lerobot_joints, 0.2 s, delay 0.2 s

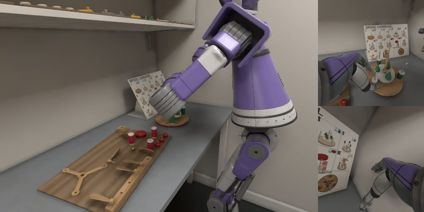R joints -63 132 30 108 25 -79 140, 490 -400 172, 27 -32 -91, 59 -69 42, 96, tips 15 -12 123, 21 106 124, 4 106 125, -13 107 122. L joints 48 48 -73 136 11 -65 100, 345 15 171, 3 -54 -84, -100 -4 -1, 26, tips 15 -18 125, 15 -75 126, 7 -44 74, -10 -40 66. Torso joints 520. Base. Camera -135 899 501, 53 -78 -33, -84 -54 -4
{"right_j1.pos": -63.2, "right_j2.pos": 132.0, "right_j3.pos": 30.1, "right_j4.pos": 108.0, "right_j5.pos": 25.0, "right_j6.pos": -79.1, "right_j7.pos": 140.4, "right_grip.pos": 100, "right_thumb_x.pos": 14.9, "right_thumb_y.pos": -12.1, "right_thumb_z.pos": 123.0, "right_index_x.pos": 21.1, "right_index_y.pos": 105.7, "right_index_z.pos": 124.2, "right_middle_x.pos": 4.0, "right_middle_y.pos": 106.3, "right_middle_z.pos": 125.3, "right_ring_x.pos": -12.5, "right_ring_y.pos": 106.7, "right_ring_z.pos": 121.6, "left_j1.pos": 48.0, "left_j2.pos": 48.3, "left_j3.pos": -72.6, "left_j4.pos": 136.2, "left_j5.pos": 11.4, "left_j6.pos": -64.6, "left_j7.pos": 99.7, "left_grip.pos": 28, "left_thumb_x.pos": 15.2, "left_thumb_y.pos": -18.0, "left_thumb_z.pos": 124.7, "left_index_x.pos": 15.3, "left_index_y.pos": -75.5, "left_index_z.pos": 125.9, "left_middle_x.pos": 6.6, "left_middle_y.pos": -43.6, "left_middle_z.pos": 73.8, "left_ring_x.pos": -9.9, "left_ring_y.pos": -39.9, "left_ring_z.pos": 65.7, "t1.pos": 520.3, "forward.pos": 0.0, "left.pos": 0.0, "turn_left.pos": 0.0}

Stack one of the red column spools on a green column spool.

{"right_j1.pos": -63.5, "right_j2.pos": 132.1, "right_j3.pos": 30.1, "right_j4.pos": 107.7, "right_j5.pos": 25.1, "right_j6.pos": -79.0, "right_j7.pos": 140.4, "right_grip.pos": 100, "right_thumb_x.pos": 14.9, "right_thumb_y.pos": -12.0, "right_thumb_z.pos": 123.1, "right_index_x.pos": 21.1, "right_index_y.pos": 105.6, "right_index_z.pos": 124.2, "right_middle_x.pos": 3.9, "right_middle_y.pos": 106.3, "right_middle_z.pos": 125.3, "right_ring_x.pos": -12.6, "right_ring_y.pos": 106.7, "right_ring_z.pos": 121.6, "left_j1.pos": 44.2, "left_j2.pos": 64.5, "left_j3.pos": -70.8, "left_j4.pos": 130.0, "left_j5.pos": 13.5, "left_j6.pos": -42.1, "left_j7.pos": 99.9, "left_grip.pos": 28, "left_thumb_x.pos": 14.5, "left_thumb_y.pos": -17.8, "left_thumb_z.pos": 124.7, "left_index_x.pos": 15.3, "left_index_y.pos": -75.5, "left_index_z.pos": 125.9, "left_middle_x.pos": 6.6, "left_middle_y.pos": -44.4, "left_middle_z.pos": 73.2, "left_ring_x.pos": -9.9, "left_ring_y.pos": -40.0, "left_ring_z.pos": 65.4, "t1.pos": 520.9, "forward.pos": -0.1, "left.pos": 0.1, "turn_left.pos": 0.0}
